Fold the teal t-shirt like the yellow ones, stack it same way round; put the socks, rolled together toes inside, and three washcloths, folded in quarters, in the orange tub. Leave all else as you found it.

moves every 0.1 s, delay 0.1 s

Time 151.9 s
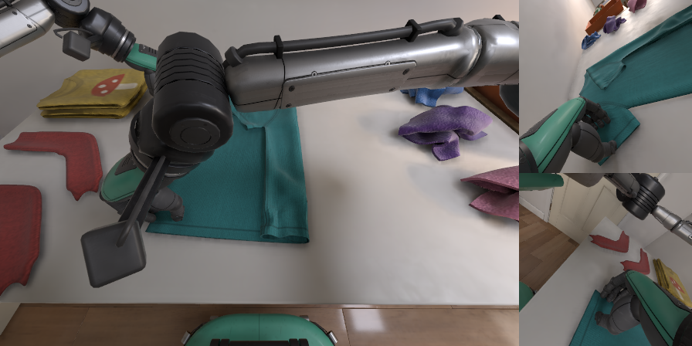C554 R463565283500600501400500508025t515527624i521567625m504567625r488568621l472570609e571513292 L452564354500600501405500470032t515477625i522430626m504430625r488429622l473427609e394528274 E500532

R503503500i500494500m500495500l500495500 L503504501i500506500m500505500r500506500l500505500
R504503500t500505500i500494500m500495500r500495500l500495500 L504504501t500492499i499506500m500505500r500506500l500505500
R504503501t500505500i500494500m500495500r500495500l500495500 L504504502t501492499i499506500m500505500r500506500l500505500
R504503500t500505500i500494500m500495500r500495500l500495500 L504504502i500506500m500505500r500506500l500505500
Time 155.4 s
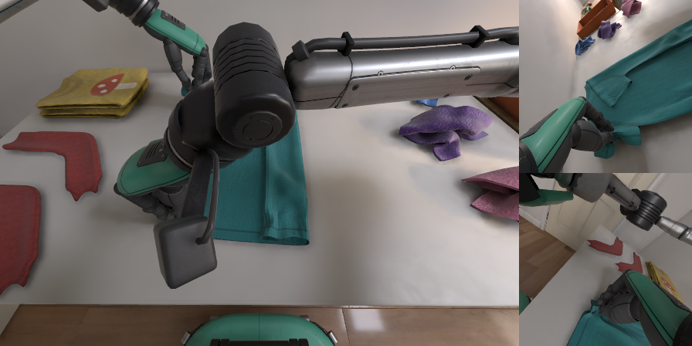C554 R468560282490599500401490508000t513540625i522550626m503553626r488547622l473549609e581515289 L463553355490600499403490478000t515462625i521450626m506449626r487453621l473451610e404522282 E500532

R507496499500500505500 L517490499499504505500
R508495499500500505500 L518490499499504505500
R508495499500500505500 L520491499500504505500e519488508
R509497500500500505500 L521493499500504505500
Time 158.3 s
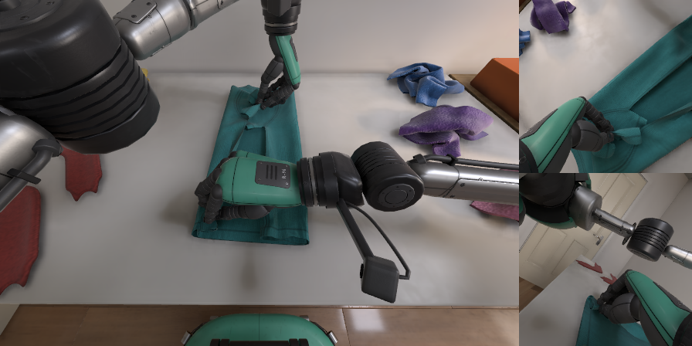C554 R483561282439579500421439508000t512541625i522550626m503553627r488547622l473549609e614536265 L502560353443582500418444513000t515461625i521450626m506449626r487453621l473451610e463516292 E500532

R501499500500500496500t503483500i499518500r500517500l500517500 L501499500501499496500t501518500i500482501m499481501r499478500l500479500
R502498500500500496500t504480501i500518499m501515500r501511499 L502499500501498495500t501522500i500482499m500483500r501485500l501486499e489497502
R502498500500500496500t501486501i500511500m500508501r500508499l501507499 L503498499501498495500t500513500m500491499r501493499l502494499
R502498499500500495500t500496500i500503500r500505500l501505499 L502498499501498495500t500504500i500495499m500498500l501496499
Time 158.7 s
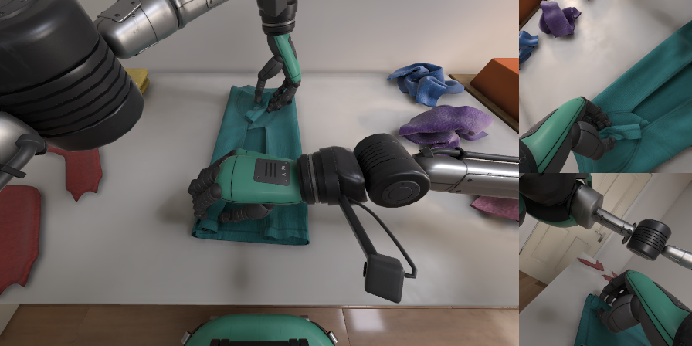C554 R484561282443582501418443508017t515532624i521563626m504563625r487563622l471566610e614534265 L503560352448585500415448511021t515471624i521436627m504433626r487432622l472432610e459516293 E500532

R502499499500500495500 L502499499500498495500t500499500
R502499500500500496500 L502499500500498495500i500501500m500501500
R501499500500500496500 L502499500501499495500i500501500
R501498500500500497500 L502499500501499496500
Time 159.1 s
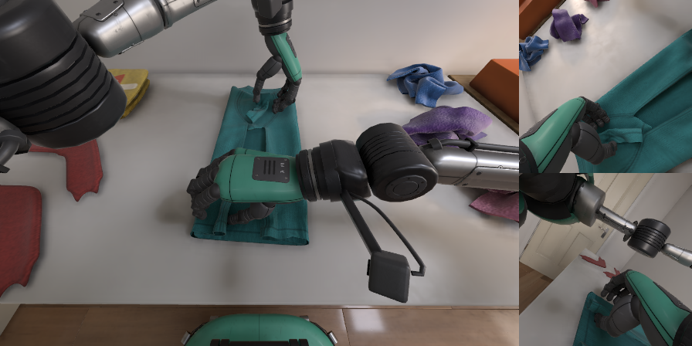C554 R485561282449586500415449508031t515524624i521570625m504570626r487569622l473572609e613532266 L505560352454589499411454508035t515478624i521428626m504428626r488428621l473426609e454516294 E500532

R501498499500499497500 L501499499501499497500
R501499500
L500499500500500499500
hold
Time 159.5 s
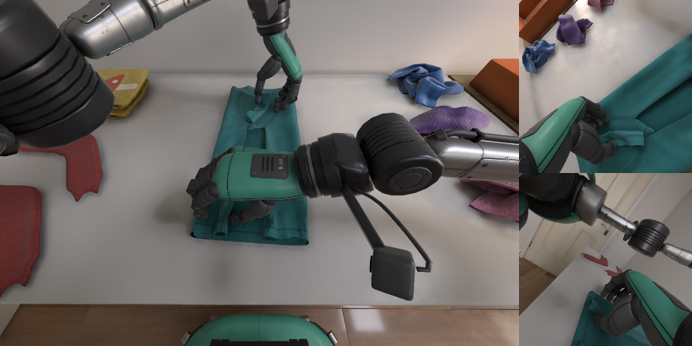C554 R486561282453588500412453507031t515524624i521569625m504570626r487569622l473572609e613531267 L505560352459591500409459506034t515478624i521429626m504429625r488428621l473426609e451517294 E500532

hold
hold
R500499499500501497500 L497499499500500497500t500506500i500494500m500494500r500494500l500494500
R500499500500501494500 L495498499500499493500
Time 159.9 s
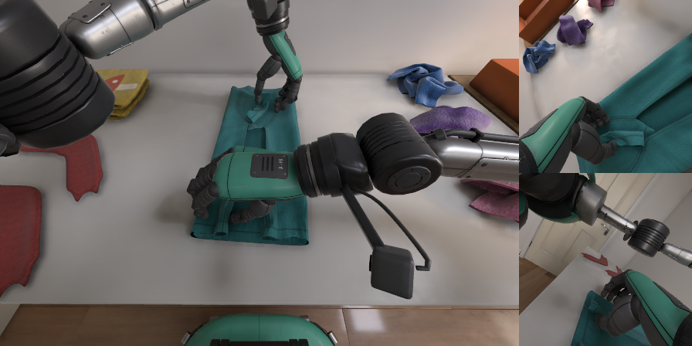C554 R486561282453588500412453508031t515524624i521569625m504570626r487569622l473572609e613531267 L506560352460592500409460506034t515478624i521429626m504429625r488428621l473426609e451517294 E500532

R499499500500500492500 L493497499500499491500
R500499500500500491500 L493497499500499489500
R501499500500500490500 L494498499500499488500
R500499500500500490500 L494499499500499488500
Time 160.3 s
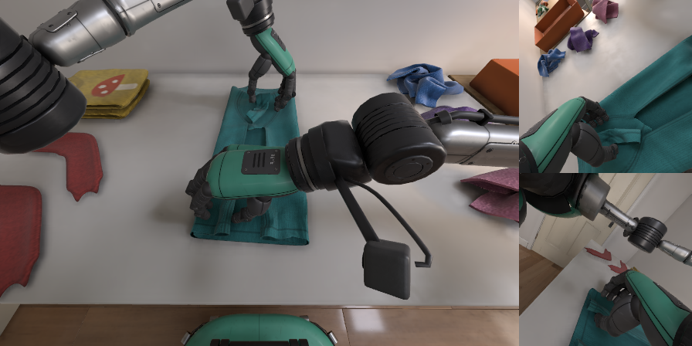C554 R487561282464593500407464508031t515524624i521569625m504570626r487569622l473572609e610528270 L503559352474596500404474505045t515483624i521423626m504423625r488422621l473420609e441519294 E500532

R500499500500500489500 L494499499500499487500e472508496
R500499500500500488500e485484513 L494499498500498486500
R500499500500500487500 L495499499500498486500
R500499500500500486500 L497500499500499487500
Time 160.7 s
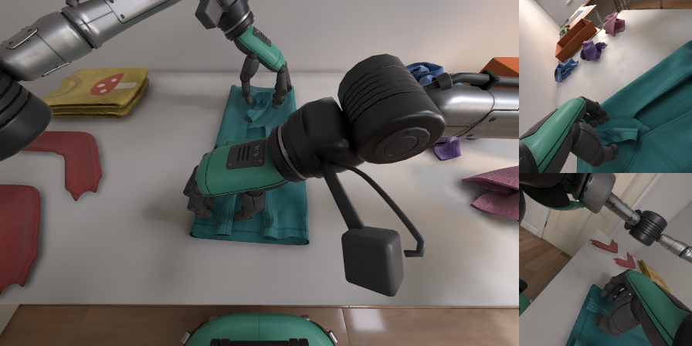C554 R487560282481598500402481508031t515524624i521569625m504570626r487569622l473572609e605522275 L502558351493600500400493503046t515484624i521423626m504423625r488422621l473420609e430522293 E500532

R500500500500500484500 L498503498500499488500
R500500500500500484500 L500505498500499490500
R500500500500500486500 L501504499500499492500
R501500500500500489500 L503502499500499493500
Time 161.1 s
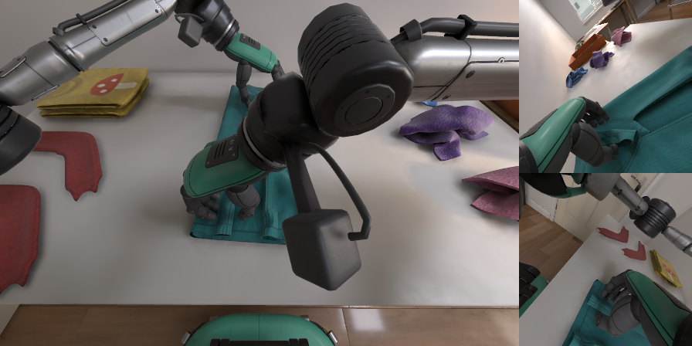C554 R488561282503600500400503508031t515524624i521569625m504570626r487569622l473572609e596515281 L502560351509600500400509501046t515484624i521423626m504423625r488422621l473420609e422528291 E500532

R503500500500500493500 L507501499
R505499500500500496500 L512500499500499498500
R506499501500500498500 L517500500499499499500
R507499501500500498500e504496497 L519500500499499498500
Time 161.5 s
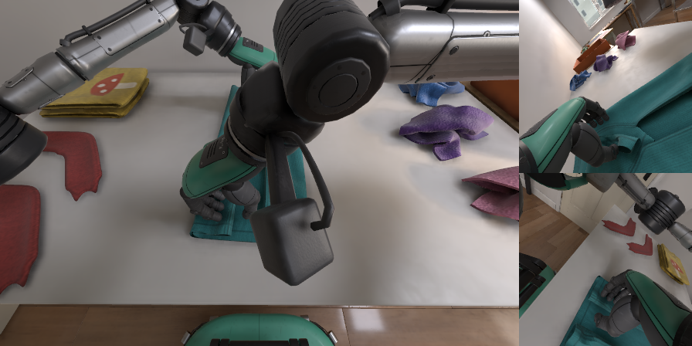C554 R490561282513599499401513508031t515524624i521569625m504570626r487569622l473572609e592512283 L506560351515599500401515500046t515484624i521423626m504423625r488422621l473420609e422531291 E500532

R507500500500500498500 L519500499
R506500500500500498500 L518499499
R506500500500500498500 L517499500500499499500
R506499500 L515500500500498498500
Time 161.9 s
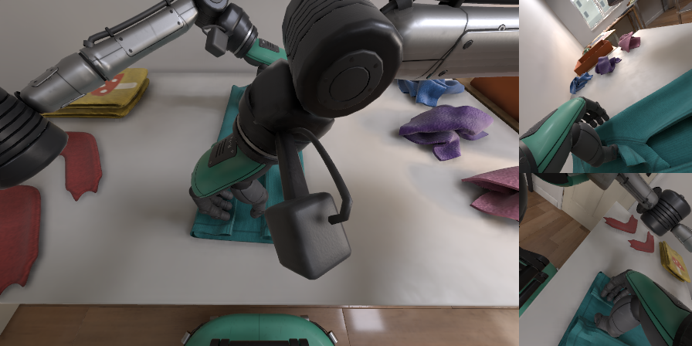C554 R493561282515599499402515508031t515524624i521569625m504570626r487569622l473572609e593511282 L513560351517599499401516499046t515484624i521423626m504423625r488422621l473420609e427531292 E500532

R505499500500500498500 L513500500
R505499500 L513499500500499499500e507496502
R504499500500500498500 L513498500500498499500e507496502
R504499500 L512498500500498499500e506499501
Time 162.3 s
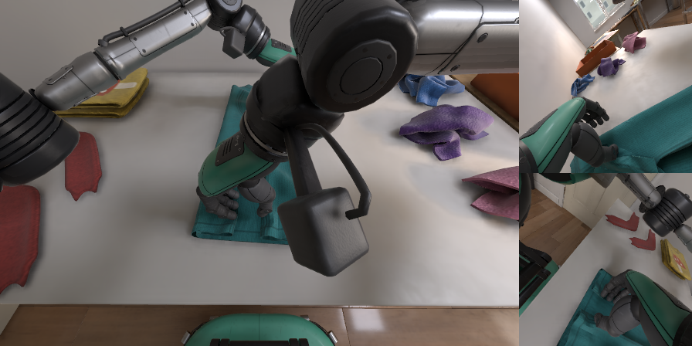C554 R495561283518598499402518508031t515524624i521569625m504570626r487569622l473572609e594510281 L520560351519598500402519497046t515484624i521423626m504423625r488422621l473420609e431531293 E500532

R504499501500500499500 L511498500500499499500e507500501
R504499500500500499500 L510499500500499499500e506500501
R504498500 L509499500500499499500
R503499500500500499500 L507499500500499499500
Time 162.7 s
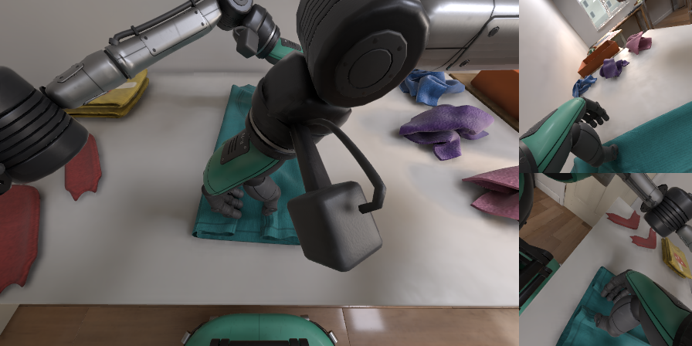C554 R497560283520598499402520508031t515524624i521569625m504570626r487569622l473572609e595510281 L525560351520598500402520495046t515484624i521423626m504423625r488422621l473420609e434530294 E500532

L504499500
hold
R500499500
hold
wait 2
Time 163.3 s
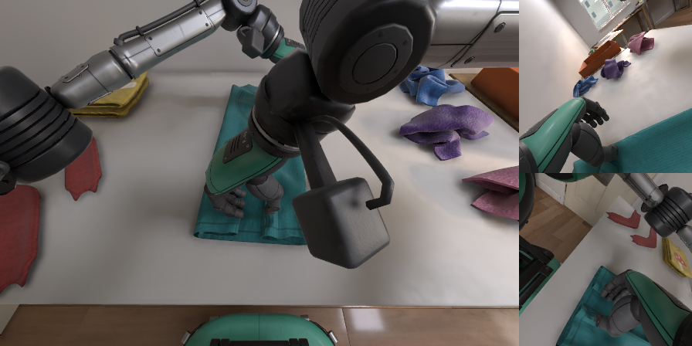C554 R498560283520598499402520508031t515524624i521569625m504570626r487569622l473572609e596510281 L526560351521598500402521494046t515484624i521423626m504423625r488422621l473420609e435531294 E500532

R500499500 L500499500500500501500
R501493500501501503500 L499493501500499503500
R503487501501502506500 L498487501500498506500
R505483502500502508500 L497483502500497508500
R506483503500503509500 L497483502500497509500
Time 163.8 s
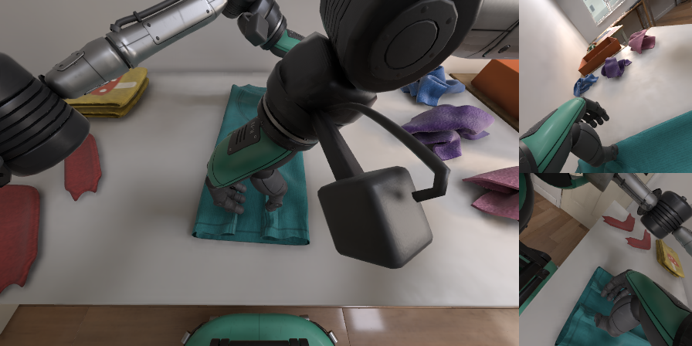C554 R498556284515599500402515510031t515524624i521569625m504570626r487569622l473572609e598510279 L525556351515599500401515492046t515484624i521423626m504423625r488422621l473420609e436528294 E500532

R507484504501503510500 L496485503500497510500
R509487505501503510500e521505482 L494488504499496510500
R512491508500505506500 L491491504500495507500
R515494509500508502500 L489494505500494503500
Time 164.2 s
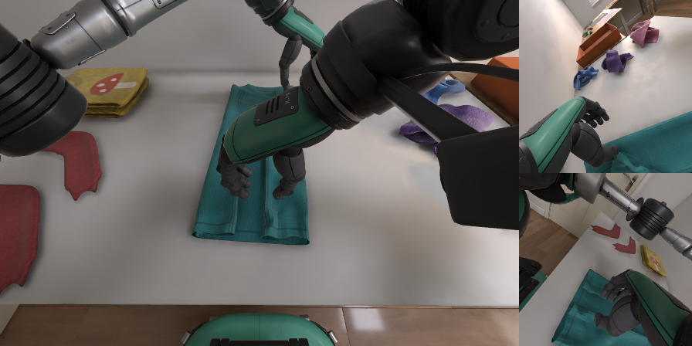C554 R501551285502600501401502514031t515524624i521569625m504570626r487569622l473572609e606512272 L523551353502600500401502487046t515484624i521423626m504423625r488422621l473420609e441520294 E500532

R520495512500509500500 L485496506500493500500
R526495514500509500500 L482497506500492500500e484496497
R532495517500509500500 L480497507500492500500e482495496
R536496519500510500500 L478497507500492500500
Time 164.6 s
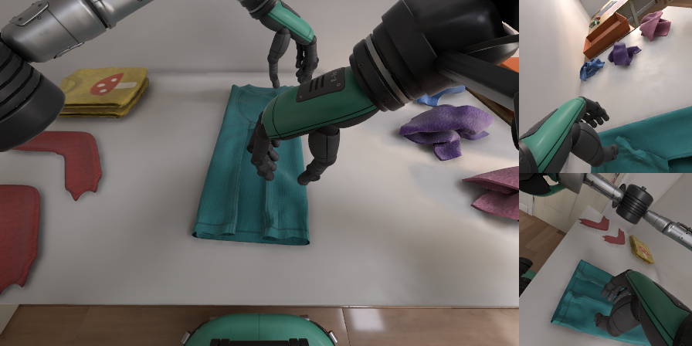C554 R511548292500600501404500528031t515524624i521569625m504570626r487569622l473572609e613514265 L516549356499600500403500475046t515484624i521423626m504423625r488422621l473420609e436519294 E500532

R538497522500510500500 L476499508500492500500
R539496525500510500500 L476498508500492500500
R538497526500511500500 L477498508500492500500
R534498527500511499500 L477498508500491500500
